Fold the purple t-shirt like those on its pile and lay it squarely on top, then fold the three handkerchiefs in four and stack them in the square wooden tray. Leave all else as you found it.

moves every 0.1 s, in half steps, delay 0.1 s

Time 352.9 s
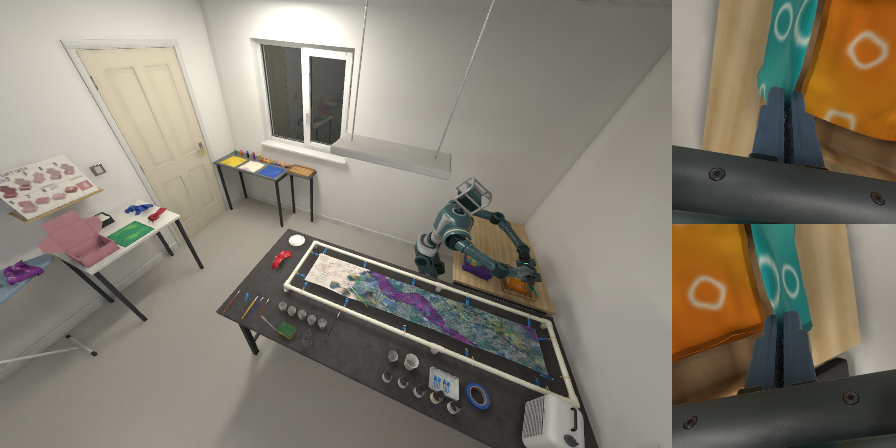C541 R874839483559581505577446467003e771775462 L882839503537581454423554533003e843778599

R463522516504500510500 L465522515504500510500
R465522515504500510500 L465524515504500510500
R467522515504500510500 L465522515506500510500
R467524515505500512500 L467522515506500510500
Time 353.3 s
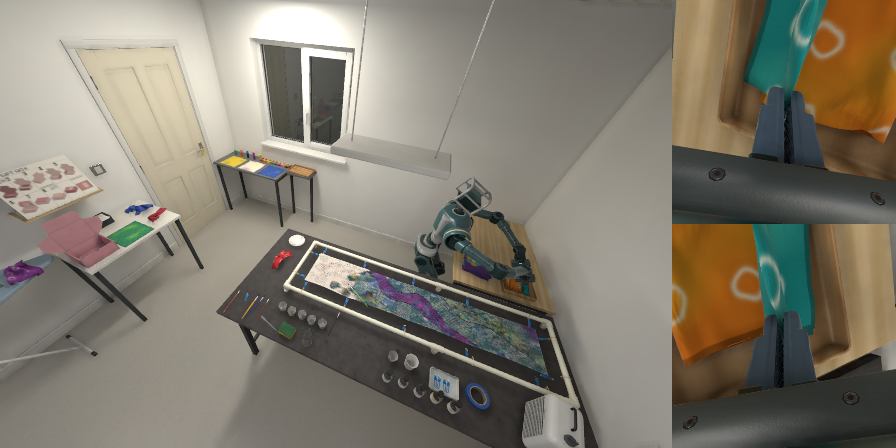C541 R865844487552585508582454466003e768776460 L874844506530585457418546534003e845779602

R469522513506500510500 L469520513504500510500
R482512507502500506500 L482512509
hold
L500502500502500500500
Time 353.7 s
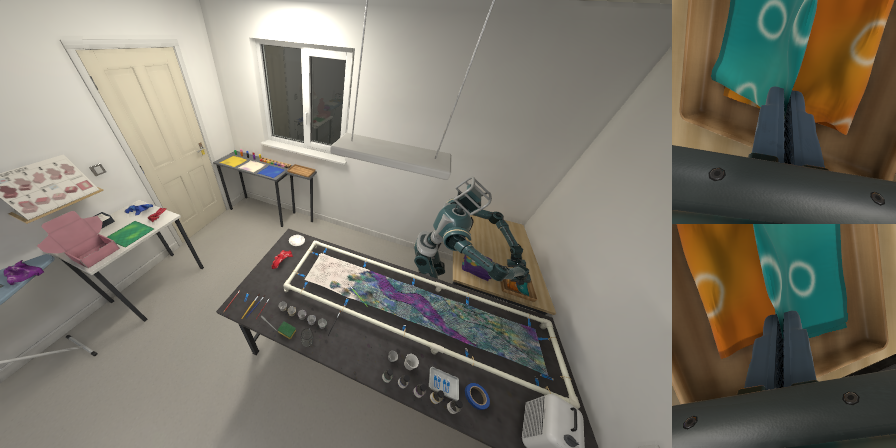C541 R860848489547588510584459464003e766777459 L868848509525588459416541535003e845780604

L500500500
hold
R498502500 L498500500
R492514504500500498500 L492512504498500498500
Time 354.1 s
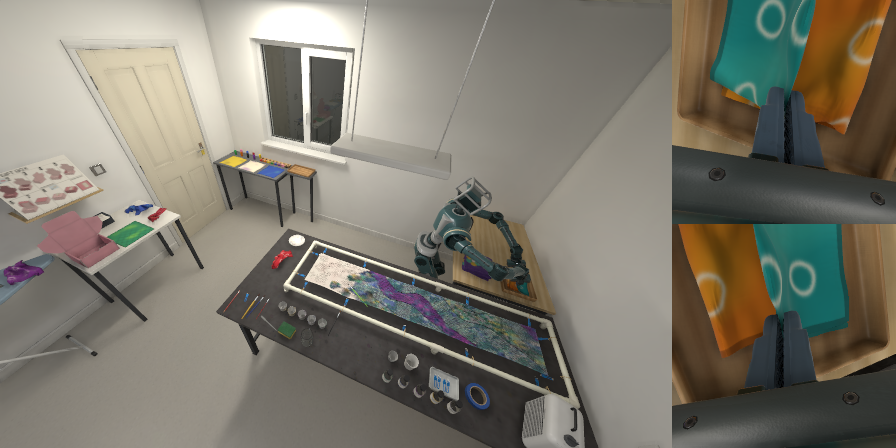C541 R860848489547588510584459465003e766777459 L868848509525588460416541536003e845780603

R484526507 L484526507498500496500
R482528509498500496500 L482528509498500496500
R482522507 L482524507
R484518507 L484518507
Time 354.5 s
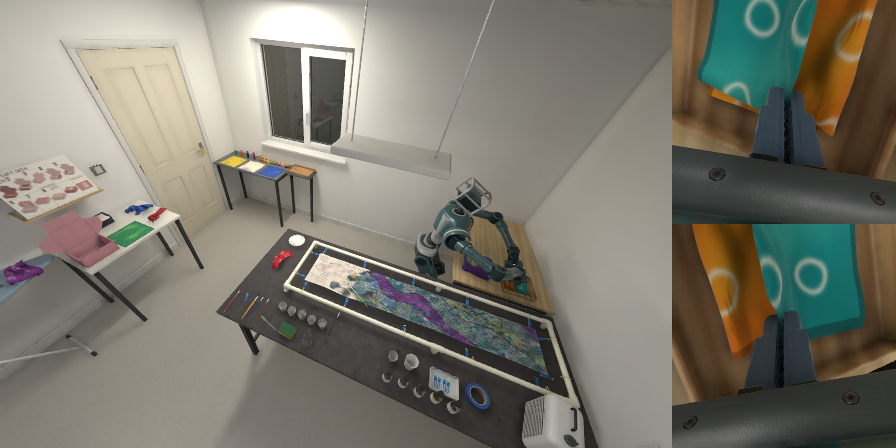C541 R857853490549587509583457465003e764779458 L865852510527587458417543535003e846782605

R486518505500500502500 L486516507502500502500
R486516505502500504500 L488514507502500504500
R488510505502500504500 L490512506502500504500
L494506502
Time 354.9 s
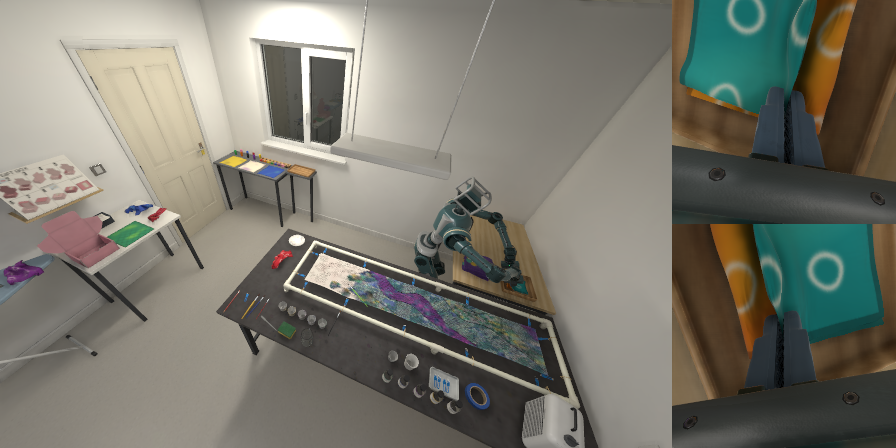C541 R854856492547587510584459464003e763780458 L862856511526587459416542535003e846783605

R498502500
hold
hold
hold
R500498500502500504510 L500498500502500504505
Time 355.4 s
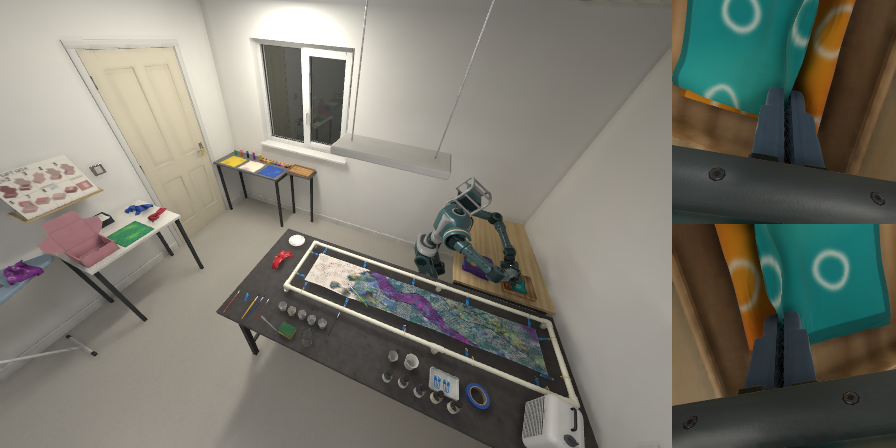C541 R853856492547588510584459464003e763780458 L862856511525588459416541536003e846783605

R500498500504500508511 L500498500504500508511
R502496500504500508500 L500498500504500508500
R500498500504500508500 L498498500504500508500
R496498500505500512500 L496498502505500512500
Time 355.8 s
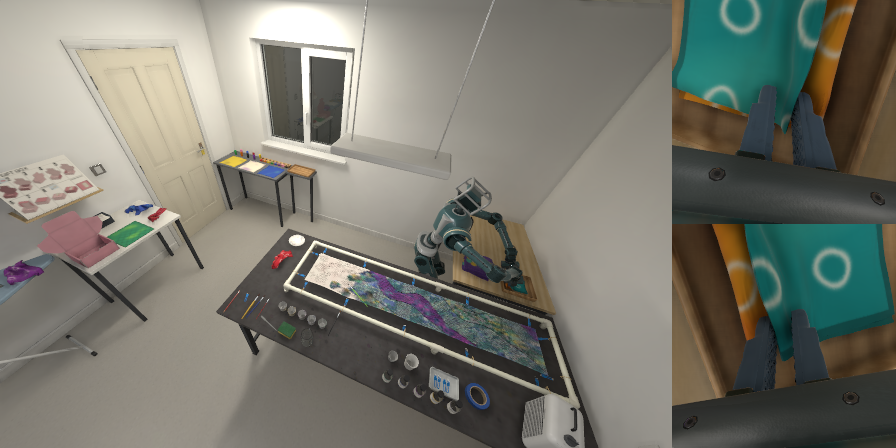C541 R853856492542590512586464464014e765780459 L862856511521590461414536536014e845784604

R494498504505500514500 L494500504505500514500
R490500506505500514500 L490500506505500514500
R486500507507500514500e510492504 L486500507507500514500e498504500
R484500507507500514500 L484500507507500514500e498502496
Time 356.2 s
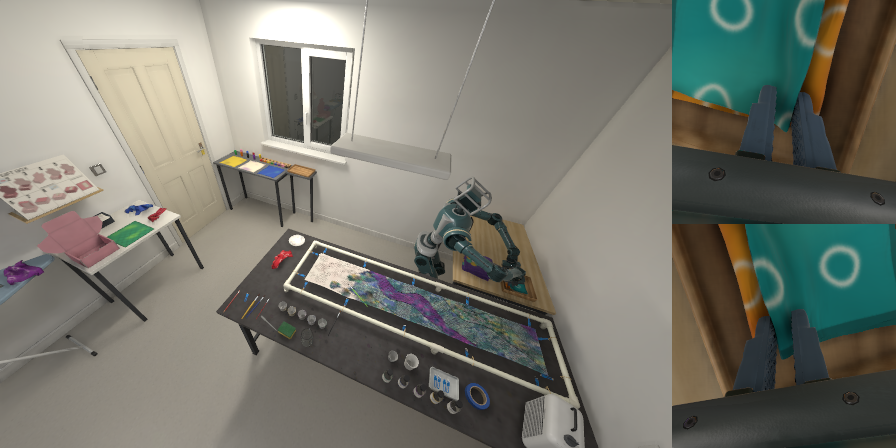C541 R851856493533593516589475462014e767779460 L860856512512593465411525538014e845785604

R484500507507500516500 L482500505507500516500e496500494
R486500505505500516500 L486500505505500516500
R490498506505500514500 L488498505505500514500
R492492506 L492492504
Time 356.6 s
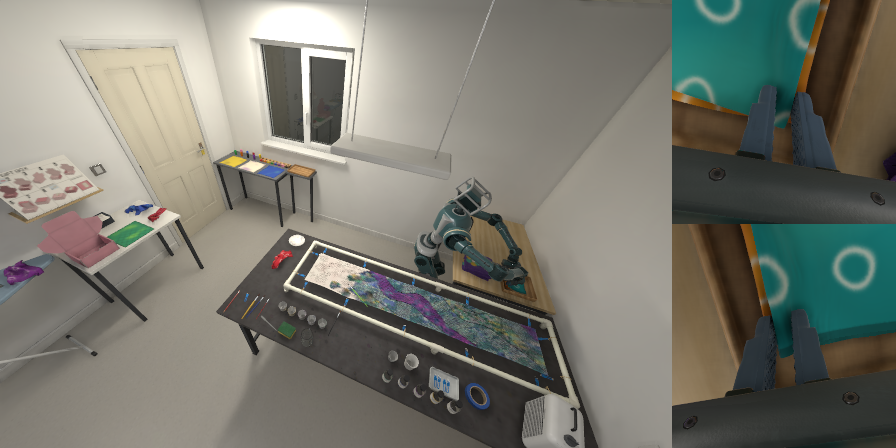C541 R848856494523595520591487461014e768778461 L856856514501595469409513539014e845786603

R494480502500500500503 L494480502500500500503
R494468500 L498468502
R498458502500500498500 L498458502500500498500
R498452502500500496500 L498452500500500498500
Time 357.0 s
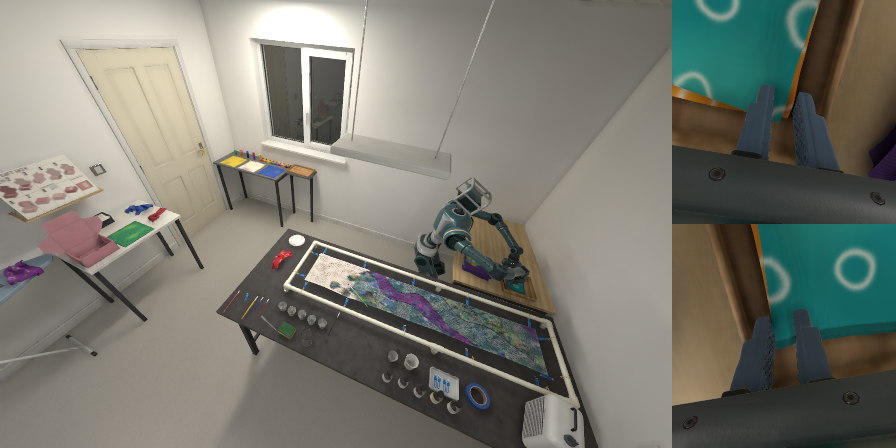C541 R847851494521595521591488461017e767776460 L855850514500595470409512539017e845783604

R496450500498500496507 L498448500498500496507
R496450502 L496450502498500496500
R498450504498500496506 L498450502498500496506e502462506
R496448502498500496500 L496448500498500496500e500462506
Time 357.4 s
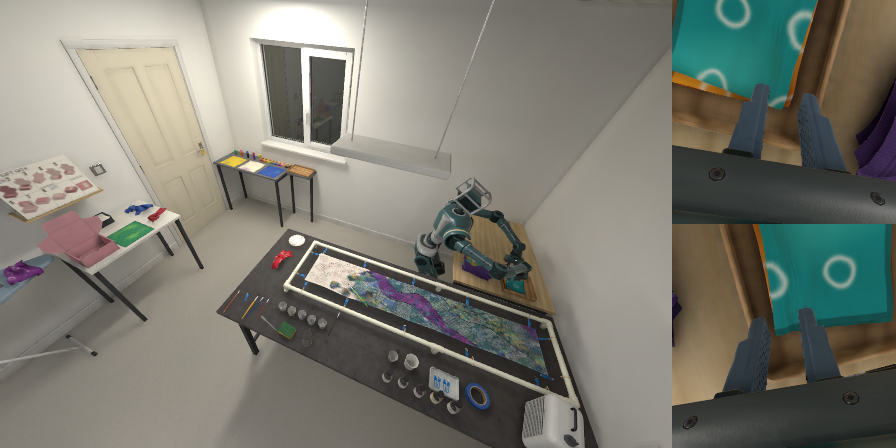C541 R846840495524595520591485461028e764772458 L855840514502595469409515539028e846776606

R494450500498500496500 L496448500498500496500
R498466502 L496466502
hold
hold
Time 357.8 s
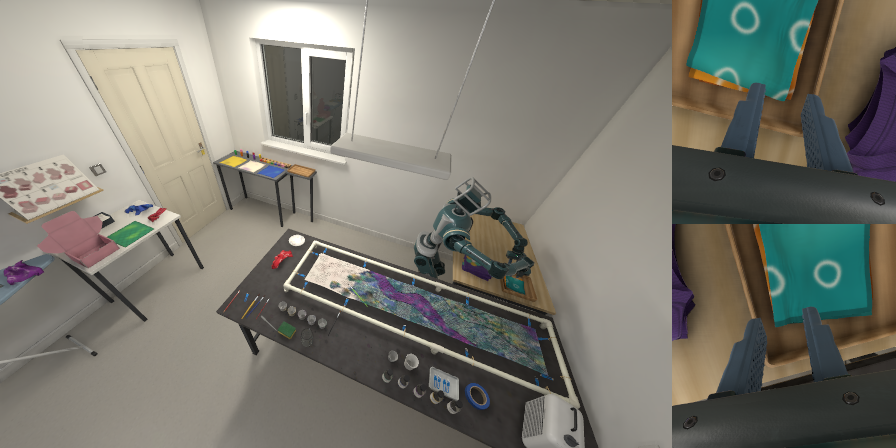C541 R846831495526595519591483461030e761769458 L854831515505595468409517539030e846772607

hold
hold
hold
R494484504e496484500 L501480516496488502500
R486468507 L501460534494476502500
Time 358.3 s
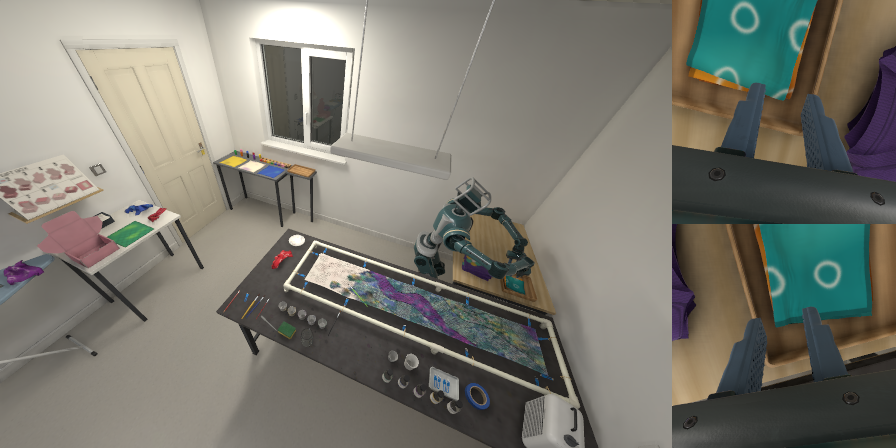C541 R846832495526595519591483461030e762769458 L854831515505595468409517538030e846772607

R484460511 L500450544492472502500
R485466513 L498456542492474504500
R487466513 L502460542492474504500
R485468515 L502464546494472502500
